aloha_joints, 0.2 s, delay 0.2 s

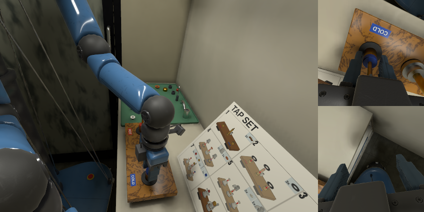R joints 43 -5 121 0 -102 0, 344 -463 132, 18 -16 -97, -68 -73 0, 94. L joints -49 40 47 0 -87 -110, 462 -219 79, 0 0 -100, -37 93 0, 34. Torso joints 792. Base. Camera 433 -507 511, 8 83 -56, 99 -2 11
[-0.849, 0.704, 0.823, 0.001, -1.526, -1.913, 0.36, 0.757, -0.087, 2.117, 0.007, -1.780, -0.008, 1.00, 0.792, 0.000, 0.000, 0.000]

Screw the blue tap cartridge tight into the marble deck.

[-0.849, 0.711, 0.808, 0.002, -1.523, -1.101, 0.36, 0.757, -0.088, 2.118, 0.007, -1.780, -0.007, 1.00, 0.792, 0.000, 0.000, 0.000]
